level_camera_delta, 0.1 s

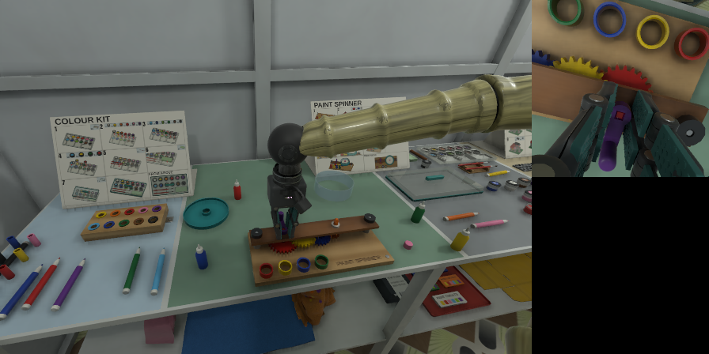R 46 427 427, 0 100 0, -99 0 -14, 19. Base. Camera 1305, 0 54 84, 100 0 0

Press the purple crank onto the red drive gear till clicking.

R500496500499500500481 B500500500
